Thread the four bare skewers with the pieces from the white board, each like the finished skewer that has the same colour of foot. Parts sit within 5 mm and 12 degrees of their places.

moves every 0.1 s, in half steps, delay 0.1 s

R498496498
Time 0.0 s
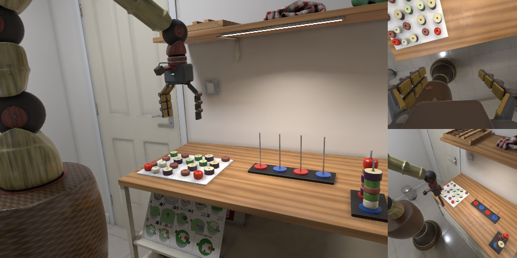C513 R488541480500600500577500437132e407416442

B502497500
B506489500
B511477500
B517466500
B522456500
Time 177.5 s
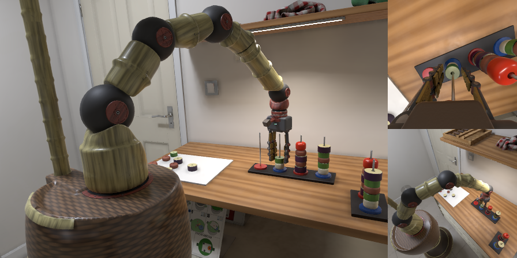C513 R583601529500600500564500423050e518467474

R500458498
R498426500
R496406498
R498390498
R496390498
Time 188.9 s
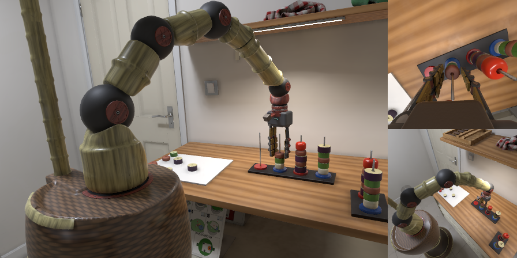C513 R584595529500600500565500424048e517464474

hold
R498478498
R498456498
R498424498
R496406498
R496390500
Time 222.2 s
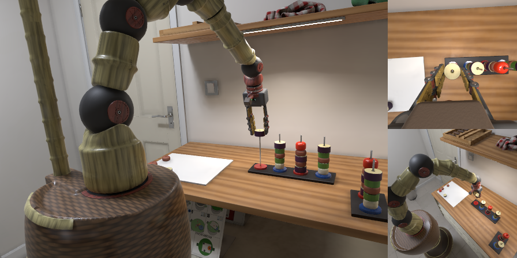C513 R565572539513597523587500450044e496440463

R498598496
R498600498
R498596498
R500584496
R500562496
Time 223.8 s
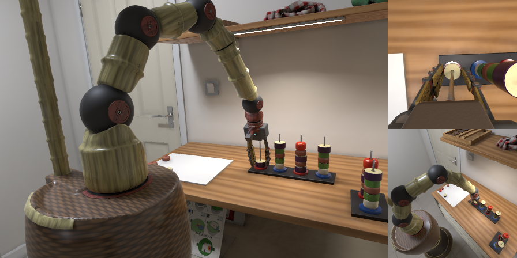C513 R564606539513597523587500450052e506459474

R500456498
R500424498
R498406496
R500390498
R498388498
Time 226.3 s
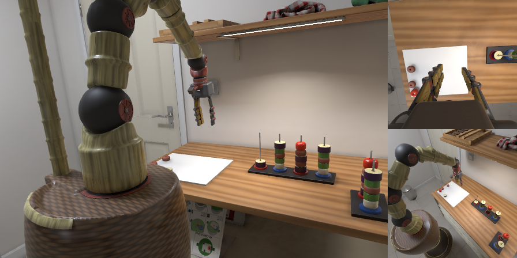C513 R506564564507599511586500450052e470434473

R411548534496500504500
R411550532496500504500
R411550534494500504500
R411548534494498504500
R411548534496498504500
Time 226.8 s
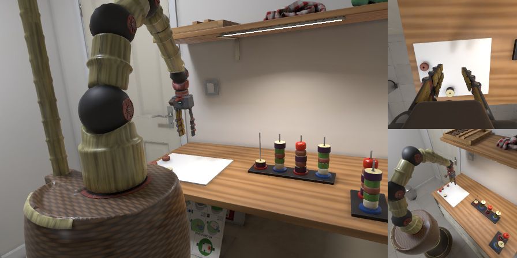C513 R482578574504600505586499450052e463443486

R411550532498500504500
R413552532498500504500
R417556532498500504500
R431558528498500504500
R446556519498500504500
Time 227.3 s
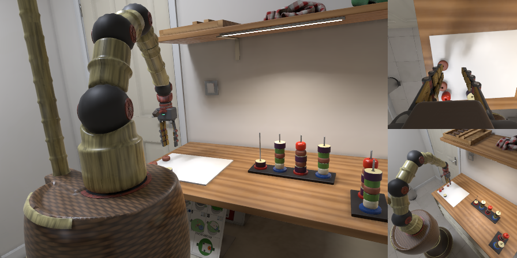C513 R459593584502600501587499450052e453455499

R468544511
R484532504
R496514498
Re500510518
R502496498
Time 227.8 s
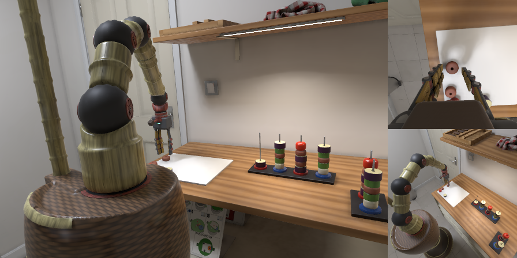C513 R453603586500600500587500450052e450464505

hold
R500500498
R500510498
R500526498500500500490
R500532498
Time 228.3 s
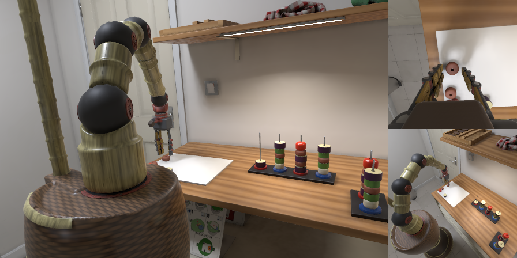C513 R453605587500600500587500450052e450464506

R500528500
R500516498
hold
hold
hold
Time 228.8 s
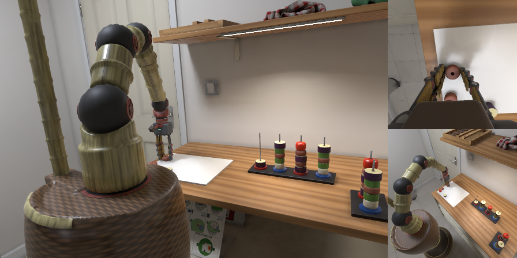C513 R453610587500600500587500450042e450469509

hold
hold
hold
hold
R500496496500500500497
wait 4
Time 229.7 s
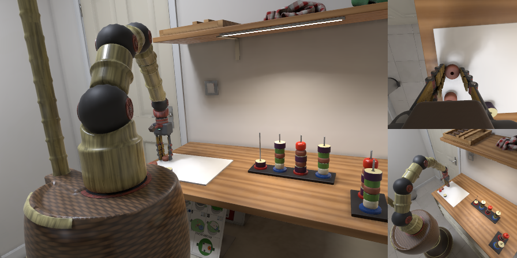C513 R453610587500600500587500450041e450469509

hold
R502476498
R506456496
R528436487
R553430475
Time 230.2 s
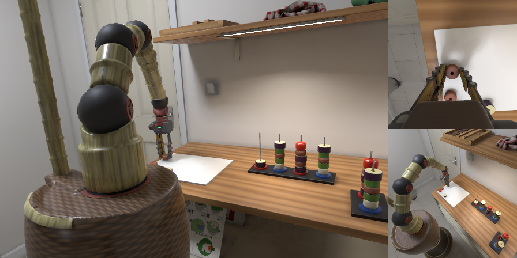C513 R453606587500600500587500450039e450466507

R579434466
R591446462
R597456458
R597460458
R597462458
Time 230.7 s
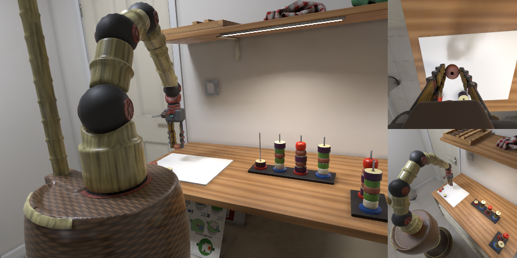C513 R473592578500600501587500450039e460454498

R597462458
R599462457
R599462457
R599462457
R599462457
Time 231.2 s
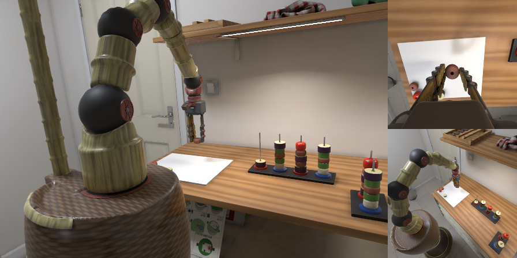C513 R499583568500600501587501450039e472447489

R599462457
R599460459
R599462457
R599464457
R599466457
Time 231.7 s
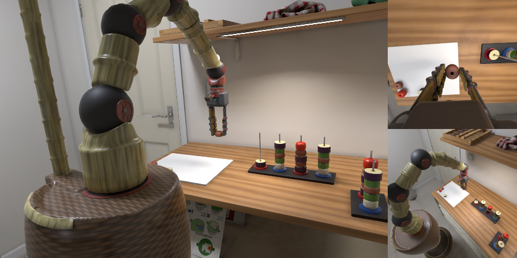C513 R525573557500600501587501450039e483443480

R599468457
R601472455
R601476457
R593482460
R579488464
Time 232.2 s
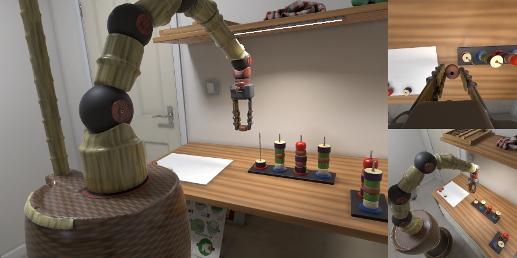C513 R551566546499600500587501450039e494443474

R559492472
R540492481
R518496490
hold
hold
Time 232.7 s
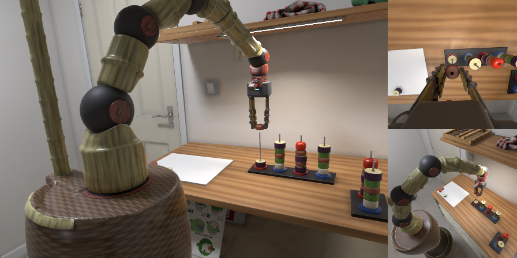C513 R566565540499600500587501450039e501446472

hold
hold
R498508496
R498520496
R498528496
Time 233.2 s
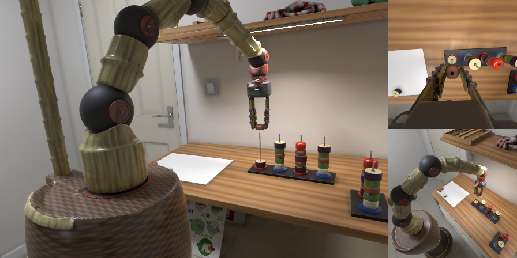C513 R566566540500600500587500450039e501446472

R500532498
R500548498
R498568498
R498584498
R500588498
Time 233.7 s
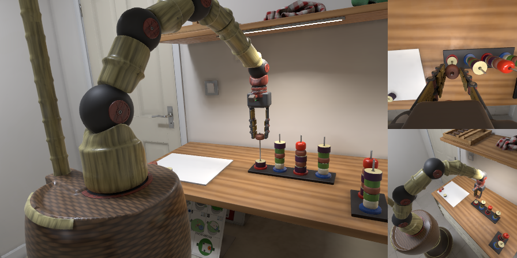C513 R565578540500600500587500450039e504451475

R500584496
R500570496
R498552496
R498534498
R498516498
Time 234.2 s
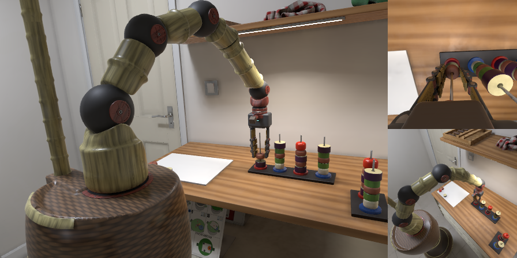C513 R565599540500600500587500450039e509462480

R500504498500500500515
R500498498
hold
hold
hold
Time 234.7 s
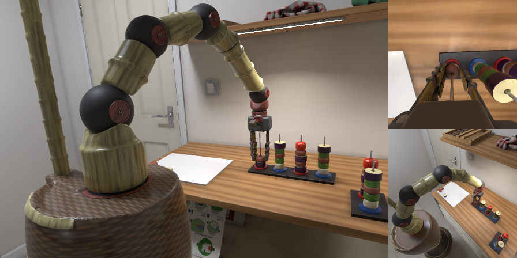C513 R565602540500600500587500450040e509464481

hold
hold
hold
R500478498
R500456498
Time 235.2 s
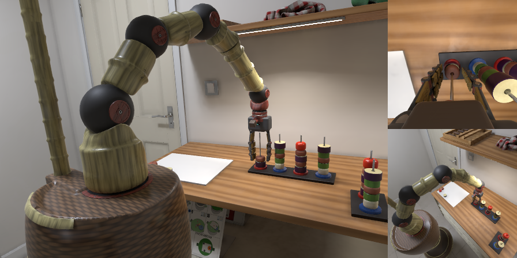C513 R565602540500600500587500450054e509464481

R500424498
R496404496
R498390498
R494390496
R476396499
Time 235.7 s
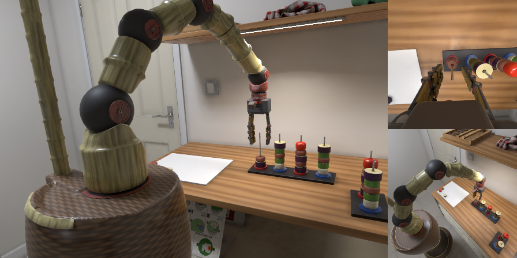C513 R565580539500600500587500450054e505453476

R450412499
R418454498
R398492499
R390518497
R392524499
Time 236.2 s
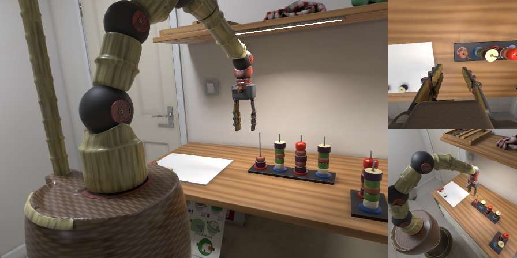C513 R547567540500600500587500450054e492440470

R392528497
R394530497
R394530497
R394532497
R394532497
